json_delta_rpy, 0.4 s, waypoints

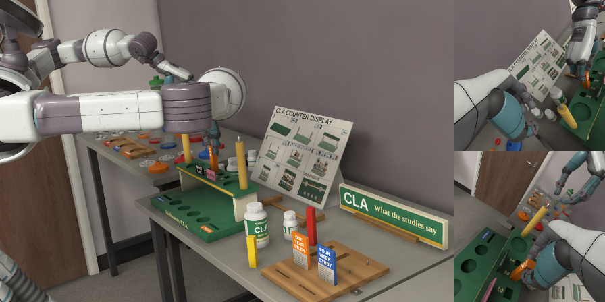R 667 109 213, 1 4 -100, -21 98 4, 7, tips 22 40 153, 25 78 155, 9 56 79. L 622 330 332, 0 0 -100, -97 25 0, 26, tips 22 -35 153, 34 -81 155, 9 -81 154. Base. Camera 269 -1640 744, 24 93 -29, 96 -28 -10

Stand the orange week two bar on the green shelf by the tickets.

{"right": {"position": {"x": 0.1, "y": 0.0, "z": 13.2}, "grip": 0.16, "thumb": {"thumb_x": -0.1, "thumb_y": -8.4, "thumb_z": 0.1}, "index": {"index_x": -2.1, "index_y": 8.0, "index_z": 0.1}, "middle": {"middle_x": 0.0, "middle_y": 0.0, "middle_z": 7.0}}, "left": {"position": {"x": 0.1, "y": 0.0, "z": 0.2}, "thumb": {"thumb_x": -0.1, "thumb_y": -0.1, "thumb_z": 0.0}, "middle": {"middle_x": 0.3, "middle_y": 0.3, "middle_z": -0.4}}, "base": {"forward": 0.1, "left": -0.1, "turn_left": 0.0}}
